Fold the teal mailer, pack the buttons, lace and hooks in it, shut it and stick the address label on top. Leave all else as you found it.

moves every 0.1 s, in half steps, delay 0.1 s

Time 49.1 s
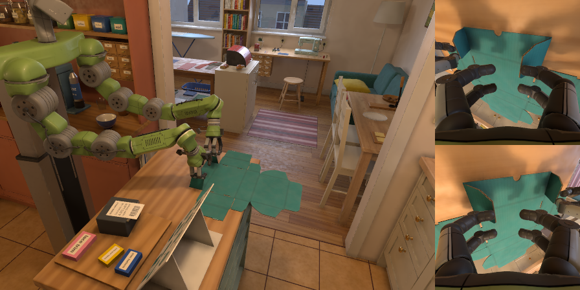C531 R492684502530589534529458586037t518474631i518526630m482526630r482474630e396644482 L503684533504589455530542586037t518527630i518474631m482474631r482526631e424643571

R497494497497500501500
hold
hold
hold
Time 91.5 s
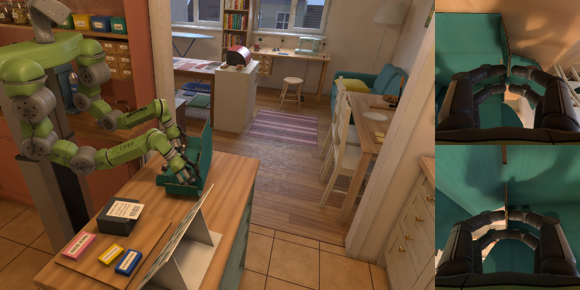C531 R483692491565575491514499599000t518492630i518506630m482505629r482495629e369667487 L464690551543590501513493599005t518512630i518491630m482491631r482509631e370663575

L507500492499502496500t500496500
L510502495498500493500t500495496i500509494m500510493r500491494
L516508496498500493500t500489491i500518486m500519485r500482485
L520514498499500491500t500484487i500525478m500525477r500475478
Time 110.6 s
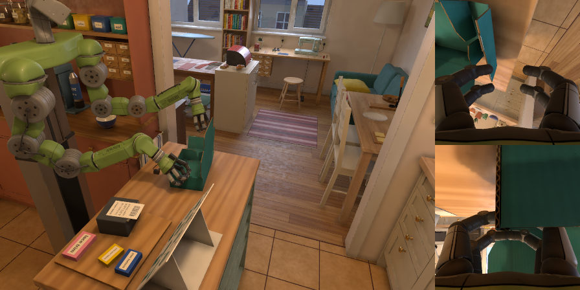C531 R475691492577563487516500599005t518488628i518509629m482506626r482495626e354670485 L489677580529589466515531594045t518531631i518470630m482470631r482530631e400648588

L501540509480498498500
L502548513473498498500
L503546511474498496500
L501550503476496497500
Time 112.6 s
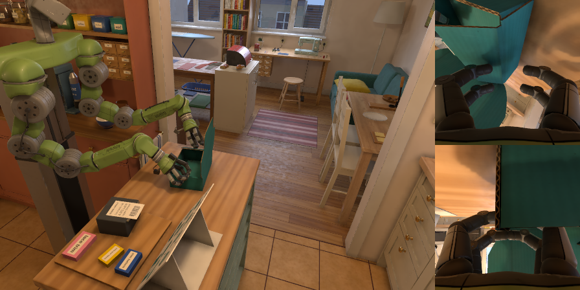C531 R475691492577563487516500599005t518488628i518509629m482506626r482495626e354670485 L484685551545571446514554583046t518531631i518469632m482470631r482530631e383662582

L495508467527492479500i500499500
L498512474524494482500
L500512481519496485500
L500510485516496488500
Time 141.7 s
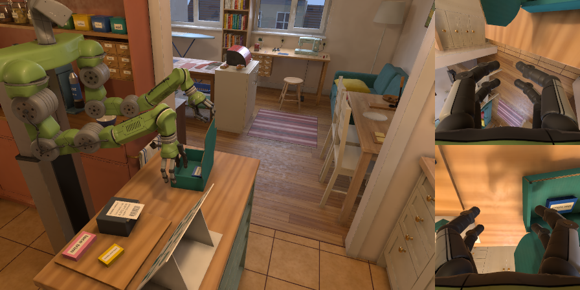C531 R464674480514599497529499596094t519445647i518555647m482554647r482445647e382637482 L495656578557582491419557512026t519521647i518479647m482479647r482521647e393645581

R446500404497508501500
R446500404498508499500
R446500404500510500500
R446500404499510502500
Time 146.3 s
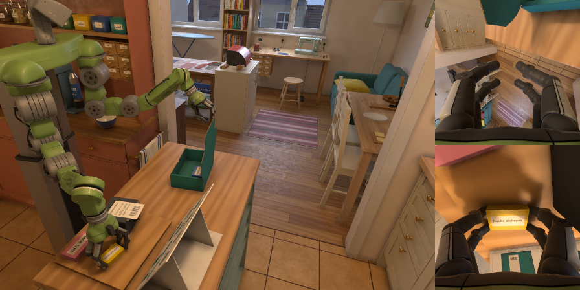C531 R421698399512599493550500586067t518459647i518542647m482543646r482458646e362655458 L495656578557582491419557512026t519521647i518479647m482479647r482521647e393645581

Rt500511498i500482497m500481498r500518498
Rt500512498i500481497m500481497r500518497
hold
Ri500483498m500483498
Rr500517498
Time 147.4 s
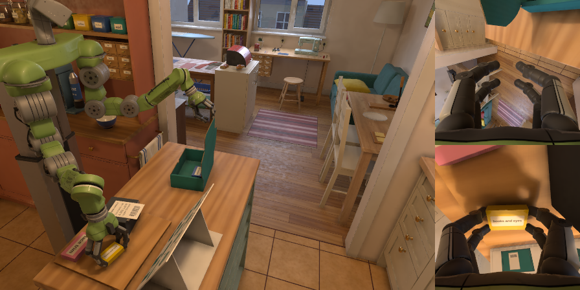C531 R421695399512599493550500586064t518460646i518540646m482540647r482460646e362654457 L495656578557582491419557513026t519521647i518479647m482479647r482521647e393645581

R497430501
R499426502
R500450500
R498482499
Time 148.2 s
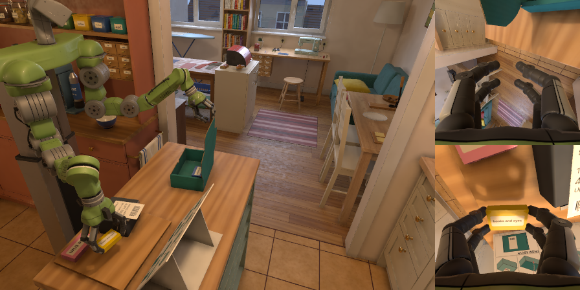C531 R421680399512599493550500587064t518460646i518540646m482540647r482460646e364645456 L495656578557582491419557513026t519521647i518479647m482479647r482521647e393645581

R530464578500494500500
R540486600500492500500
R544496610500490500500
R544500610502490501500
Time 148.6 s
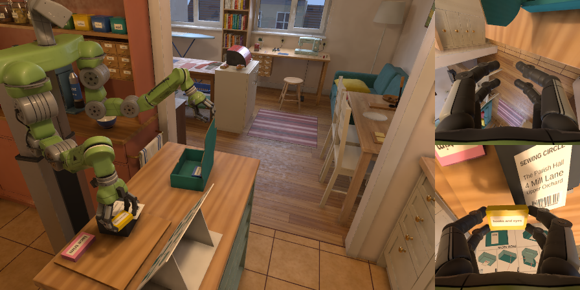C531 R429674417513599493546501589064t518460646i518540646m482540647r482460646e365644462 L495656578557582491419557512026t518521647i518479647m482479647r482521647e394645581

R544500610502490501500
R544500610503490499500
R544500610503492499500
R544500610502492501500
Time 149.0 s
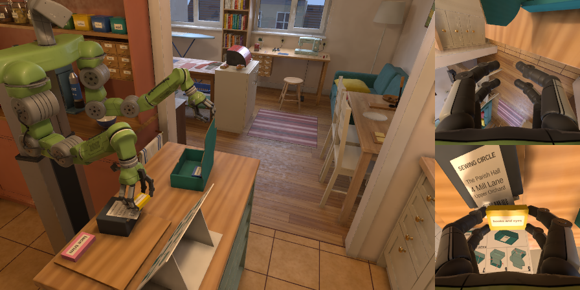C531 R439674440513599494539500592064t518460646i518540646m482540647r482460646e366645470 L495656578557582491419557512026t518521647i518479647m482479647r482521647e394645581

R544500610502490501500
R544500610503490499500
R544498610501490498500
R542498607501490498500
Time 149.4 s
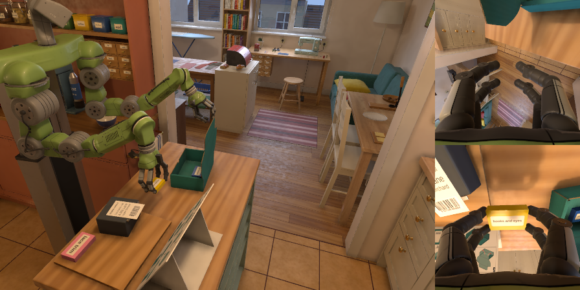C531 R448674464513599495533500594064t518460646i518540646m482540647r482460646e370644477 L495656578557582491419557512026t519521647i518479647m482479647r482521647e394645581

R542498607503492499500
R542500607503492499500
R543498605501490498500
R545498606501490498500
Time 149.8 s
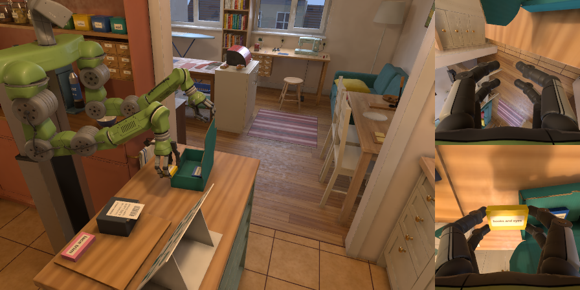C531 R458674488513599496527500596064t518460646i518540646m482540647r482460646e377641484 L495656578557582491419557512026t518521647i518479647m482479647r482521647e394645581

R544498608503490499500
R543500605503490499500
R540514600501492498500
R534534586501492498500
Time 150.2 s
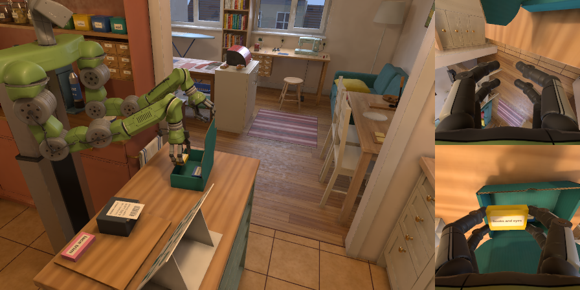C531 R468675511513599497520500598064t518460646i518540646m482540647r482460646e387637494 L495656578557582491419557512026t519521647i518479647m482479647r482521647e394645581

R519570552
R507596519
R498590499
R498564493
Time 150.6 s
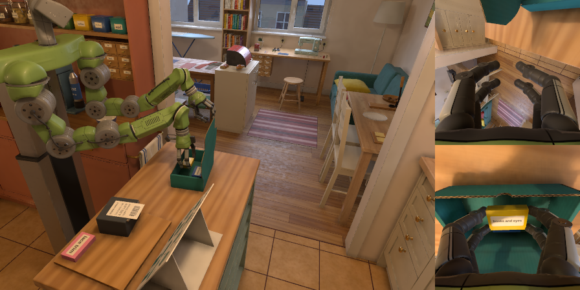C531 R472688522513599497517501599064t518460646i518540646m482540647r482460646e391642500 L495656579557582491419557512026t519521647i518479647m482479647r482521647e393645581

R498546493
R497534495
R497518497
hold
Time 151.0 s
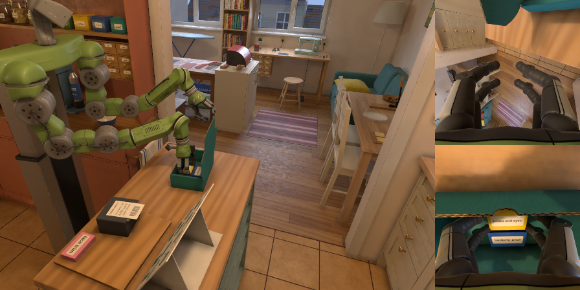C531 R472700521514599498517500599064t518460646i518540646m482540647r482460646e390648499 L495656578557582491419557512026t519521647i518479647m482479647r482521647e393645581

hold
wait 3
R497498497 L497498497
R497498495
hold
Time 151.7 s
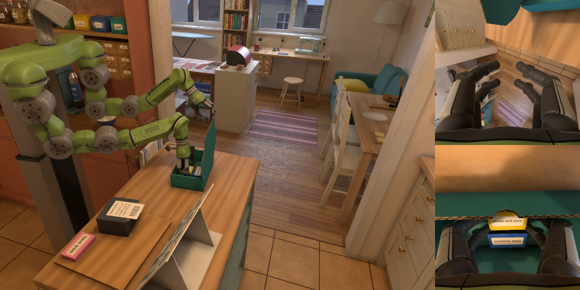C531 R472700521514599498517500599064t518460646i518540646m482540647r482460646e390648499 L495656578557582491419557512026t519521647i518479647m482479647r482521647e393645581

L497498497
hold
Rt500508499i500487499m500487499r500513498
Rt500503500i500496500m500496500r500504500
Rt500499500i500501500m500501500r500499500
Rt500499500i500501500m500501500r500499500
Rt500498500i500501500m500501500r500498500
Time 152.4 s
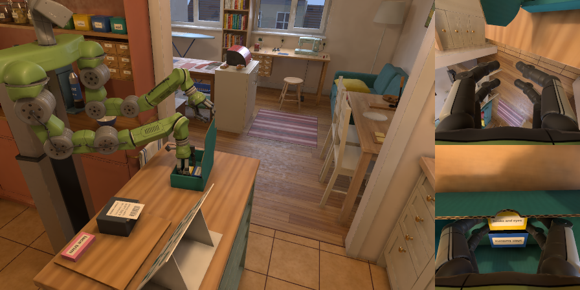C531 R472700520514599498517500599068t518458647i518542647m482542647r482458646e390648499 L495656578557582491419557512026t519521647i518479647m482479647r482521647e393645581

Rt500498500i500502500m500502500r500498500
Rt500495500i500505500m500505500r500495500
Rt500494500i500508500m500507500r500494500
Ri500506500
Ri500503500m500503500
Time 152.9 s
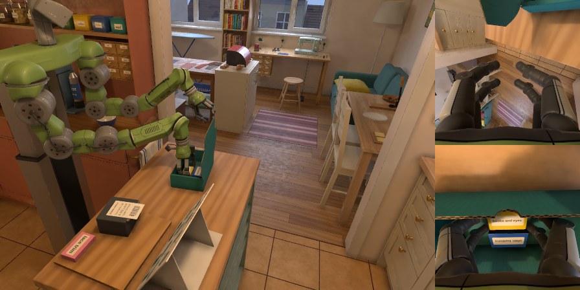C531 R472700520514599498517500599076t518454647i518546647m482546647r482454647e390648499 L495656578557582491419557512026t518521647i518479647m482479647r482521647e393645581

hold
R496496499
R496490499
R498484499
R498480499
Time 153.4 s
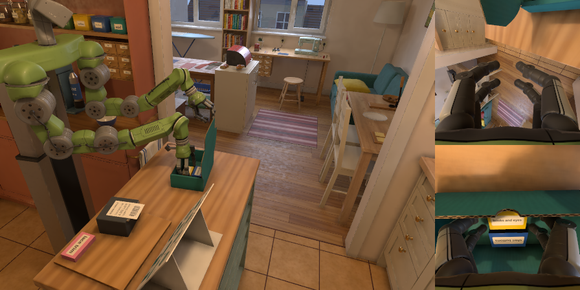C531 R472699520514599498517500599082t518451647i518549647m482549647r482451647e390648499 L495656578557582491419557512026t519521647i518479647m482479647r482521647e393645581

R498486499
hold
hold
R497494497 L496494499
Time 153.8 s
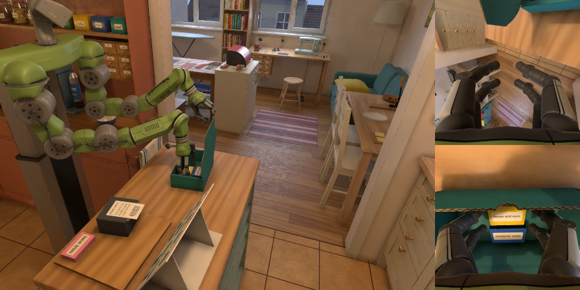C531 R472697521514599498517500599082t518451647i518549647m482549647r482451647e390647499 L495656578557582491419557512026t519521647i518479647m482479647r482521647e393645581

R497482497e503484499 L496482499e502484501
R498468499e504468499 L499466497e502468501
R498454499e504456501 L499452497e504456499
R496444499e504452501 L496444499e506452500
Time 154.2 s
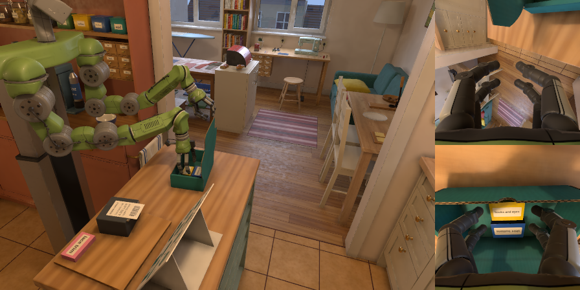C531 R472692521514599498517500599082t518451647i518549647m482549647r482451647e390643499 L495651578557582491419557512026t519521647i518479647m482479647r482521647e394642581

R496446499e504452499 L496446499e504452499
R497454497e504454499 L496454499e502454501
R497456497e504452499 L497454497e502454501
R498454499e504452501 L499454497e502454501
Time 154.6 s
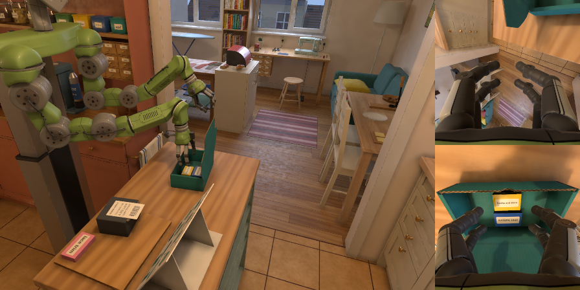C531 R472681520514599498517500599082t518451647i518549647m482549647r482451647e390633499 L495640578557582491419557512026t519521647i518479647m482479647r482521647e394631581

R498454499e504454501 L499454497e502454501
R496460499e503458499 L496460499e500460500
R497474497e503468499 L496474499e498470499
L496490499
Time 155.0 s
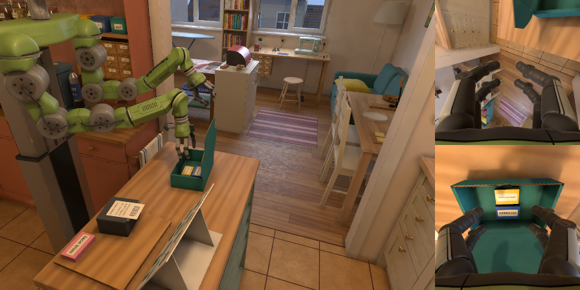C531 R472672521514599498517500599082t518451647i518549647m482549647r482451647e390623499 L495631578557582491419557512026t518521647i518479647m482479647r482521647e394622581

hold
R498498499
hold
hold
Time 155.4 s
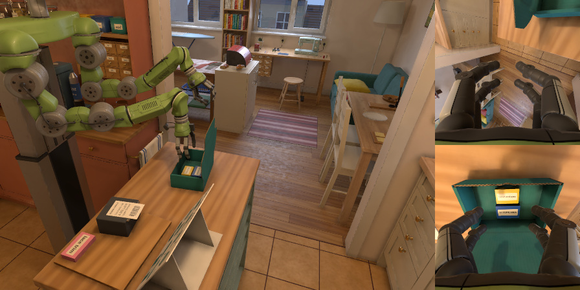C531 R472672520514599498517500598082t518451647i518549647m482549647r482451647e390622499 L495631578557582491419557512026t519521647i518479647m482479647r482521647e393620581

R481496452501516503500t500505500i500496500m500497500r500504500
R466494406501532503500t500506500i500495500m500496500r500505500
R462494386501538503500i500495500m500496500r500505500
R461494383501538503500t500503500i500496500m500495500r500504500
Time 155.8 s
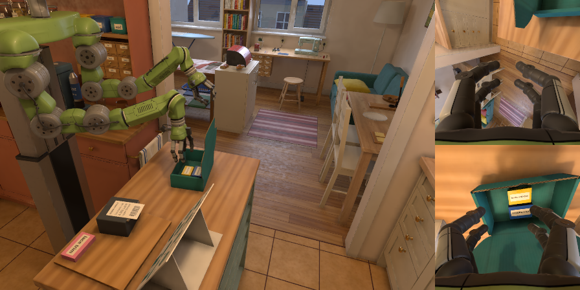C531 R468671508513599496532499595074t518456647i518546647m482546647r482455646e387623495 L495631578557582491419557512026t518521647i518479647m482479647r482521647e393620581

R462494386501538504500t500501500i500495500m500496500r500505500
R461496388499538504500t500506499i500489499m500490499r500511499 L498498499
R460496391499536504500t500501500i500498500m500498500r500502500
R456494392501536504500i500502500m500501500r500498500
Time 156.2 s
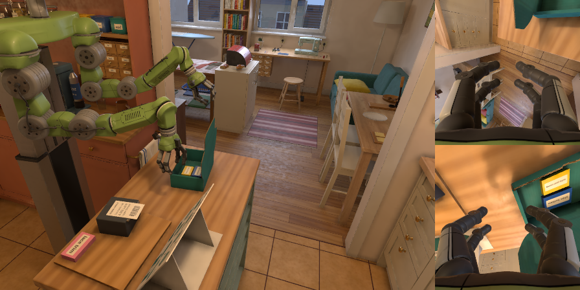C531 R460670484509599494557500582062t518460646i518538646m482539646r482462646e379624485 L495631578557582491419557512026t518521647i518479647m482479647r482521647e393620581

R451494393501534504500
R446494396499532504500e476504470
R446494396499532504500
R446494396499532504500
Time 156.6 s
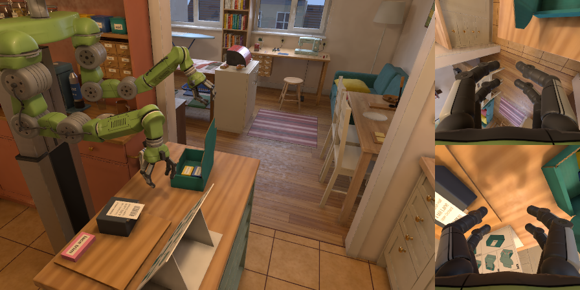C531 R450669461505600493575501566067t518459647i518542646m482542647r482459646e373624478 L495631578557582491419557512026t518521647i518479647m482479647r482521647e393620581

R446494397499532504500
R446496397499532504500
R441496398499534504500
R435498405499534504500
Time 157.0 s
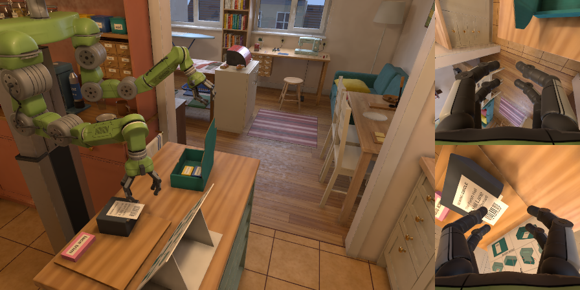C531 R438669438501600493589502546067t518459647i518542646m482542647r482459646e368623472 L495631578557582491419557512026t519521647i518479647m482479647r482521647e394620581

R427500412499536504500
R418502420499540504500
R412504427501542504500
R407506429501542504500
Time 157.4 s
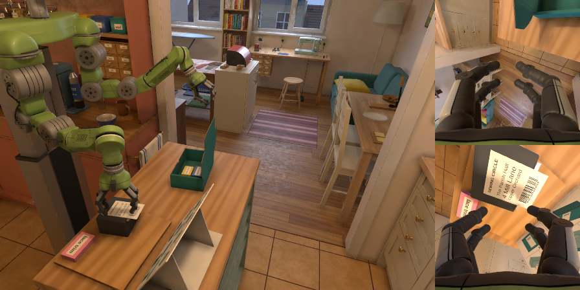C531 R422669420497600494598505519067t518459647i518542646m482542647r482459646e363622467 L495631578557582491419557512026t519521647i518479647m482479647r482521647e394620581

R404516439499544504500
R403528449499542504500
R401544467501540504500
R409552482501536504500
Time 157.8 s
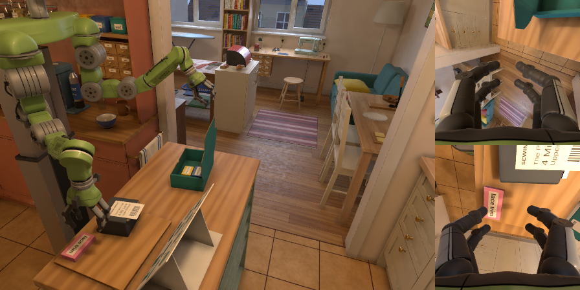C531 R401674407493600496599507487067t518459647i518542646m482542647r482459646e355624465 L495631578557582491419557512026t519521647i518479647m482479647r482521647e394620581

R443534495499522504500
R479510500
R497500501
hold
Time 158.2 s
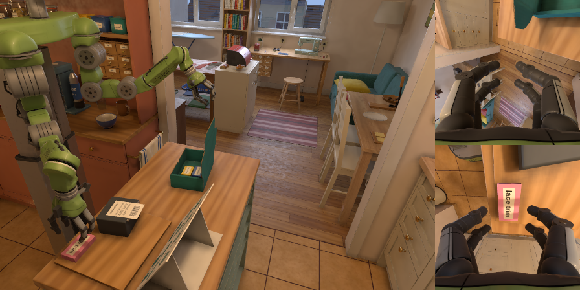C531 R391680406491600497596508474067t518459647i518542646m482542647r482459646e350628468 L494631578557582491419557512026t519521647i518479647m482479647r482521647e394620581

R499498502500500500500
hold
R497498501
L497498503
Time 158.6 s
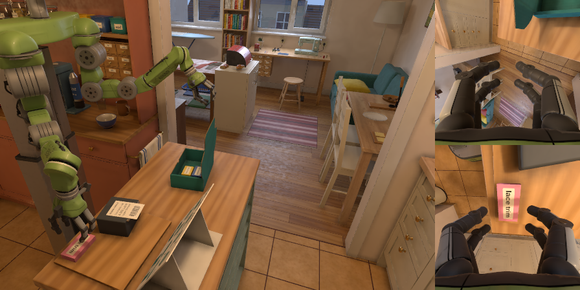C531 R392680406490600497596509474067t518459647i518542646m482542647r482459646e350627468 L495631578557582491419557512026t519521647i518479647m482479647r482521647e394620581

hold
hold
hold
R496530501500506500500
R491558501500510500500
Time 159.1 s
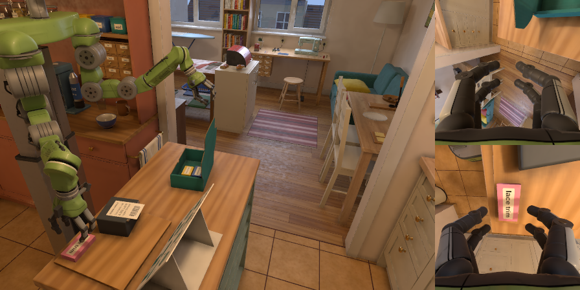C531 R392680406490600497596509474067t518459647i518542646m482542647r482459646e350627468 L495631578557582491419557512026t519521647i518479647m482479647r482521647e394620581

R491562501
R496548501
R497544501
R497540501
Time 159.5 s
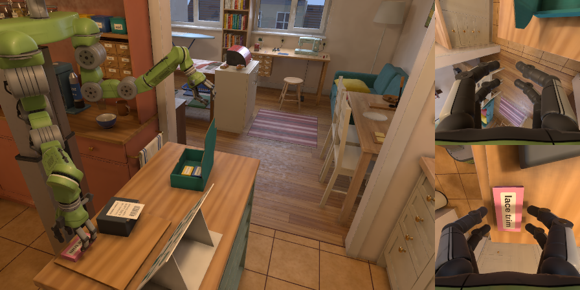C531 R391692406490599498595509470067t518459647i518542646m482542647r482459646e350633468 L495631578557582491419557512026t519521647i518479647m482479647r482521647e394620581

R499524502
hold
hold
hold
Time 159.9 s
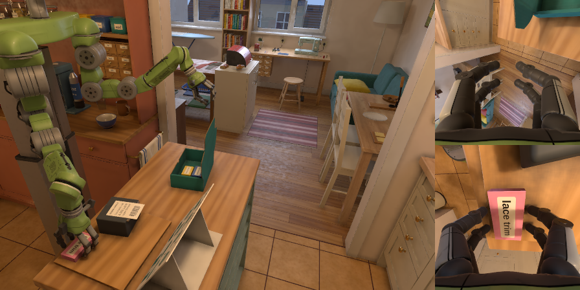C531 R391697406490599498595509470067t518459647i518542646m482542647r482459646e350635468 L495631578557582491419557512026t518521647i518479647m482479647r482521647e394620581

hold
hold
R499500504
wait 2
R497498501
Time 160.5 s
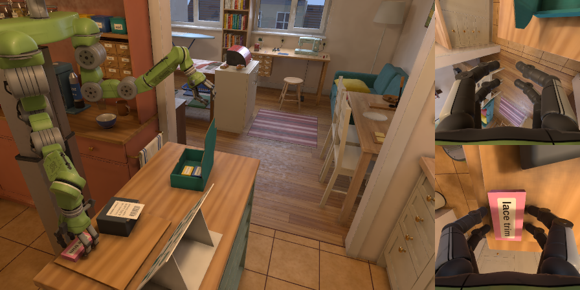C531 R391697406490599498595509470067t518459647i518542646m482542647r482459646e350635469 L495631578557582491419557512026t519521647i518479647m482479647r482521647e394620581

hold
Rt500503500i500497500m500497500r500503500
Rt500505500i500495500m500495500r500505500
Rt500505500
Rt500505500i500495500m500495500r500505500
Rt500505500i500495500m500495500r500505500
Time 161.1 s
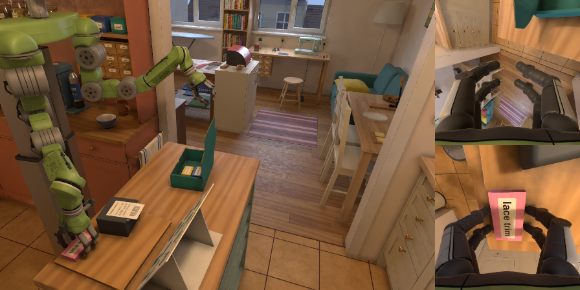C531 R391697406490599498595509470060t518463647i518538646m482538647r482462646e350635469 L495631578557582491419557512026t519521647i518479647m482479647r482521647e394620581

Rt500505500i500495500m500495500r500505500
Rt500505500i500495500m500495500r500505500
Rt500501500i500498500m500498500r500501500
Rt500505499i500492499m500492499r500507499
Rt500510498i500485497m500485497r500514497
Rt500513497i500482496m500482496r500518496
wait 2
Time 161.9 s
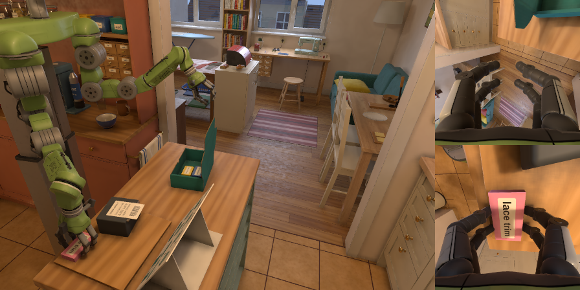C531 R391697406490599498595509470049t518468646i518533646m482533647r482468646e350635469 L495631578557582491419557512026t519521647i518479647m482479647r482521647e394620581

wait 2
R497490501
R497480501
R498462499
R500444500
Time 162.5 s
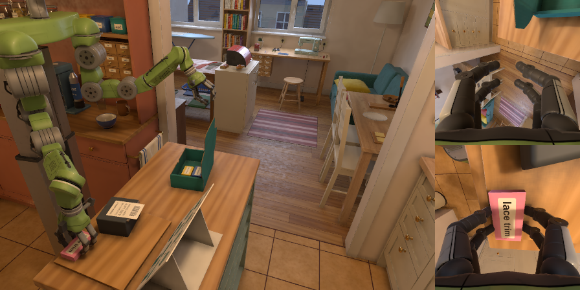C531 R391696406490599498595509470049t518468646i518533646m482533647r482468646e349634469 L495631578557582491419557512026t519521647i518479647m482479647r482521647e394620581

R497430501
R497428501
R497452501
R497482501
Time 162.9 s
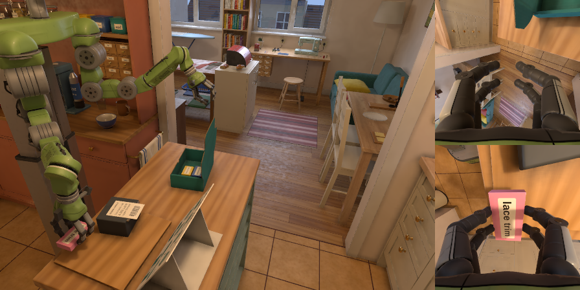C531 R391682406491600497595508470049t518468646i518533646m482533647r482468646e350628469 L495631578557582491419557512026t519521647i518479647m482479647r482521647e394620581

hold
hold
hold
hold
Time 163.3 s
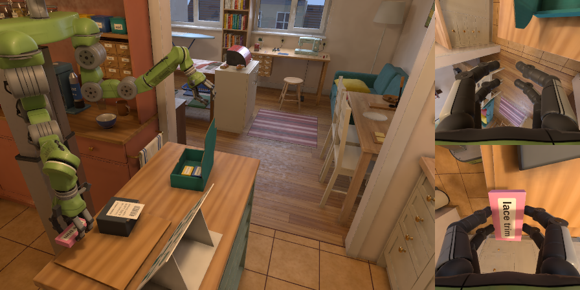C531 R391680406490599498595509470049t518468646i518533646m482533647r482468646e350627468 L495631578557582491419557512026t518521647i518479647m482479647r482521647e394620581

R540472506500484500500
R582450513500468500500
R601448527500460500500
R600462541500458500500 L499500502
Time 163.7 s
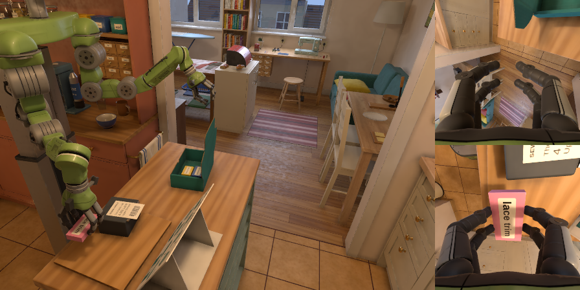C531 R402673408490599496598509485049t518468646i518533646m482533647r482468646e354625466 L494630578557582491419557512026t519521647i518479647m482479647r482521647e394620581

R595476557501456498500
R591486570501456498500
R585492577501456498500
R581494582501458498500
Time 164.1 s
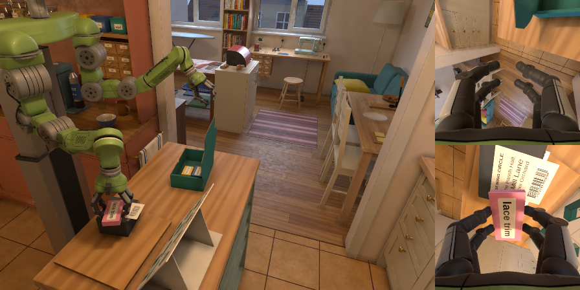C531 R421669419491599494599509513049t518468646i518533646m482533647r482468646e363622466 L495631578557582491419557513026t518521647i518479647m482479647r482521647e394620581

R573496588501460498500
R567498596501464498500
R557502601501466498500
R552504604501466498500
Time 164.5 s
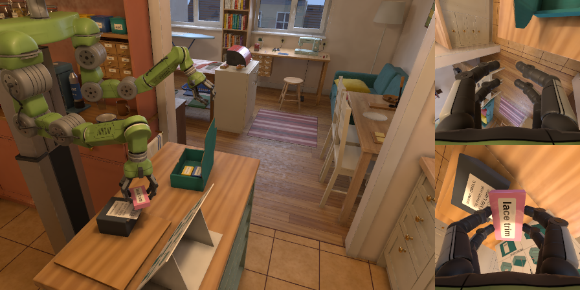C531 R439669440494599491589509545049t518468646i518533646m482533647r482468646e371621470 L495631578557582491419557512026t519521647i518479647m482479647r482521647e394620581

R550502603503468499500
R549502605502468501500
R550502603500468500500
R550504603501466498500
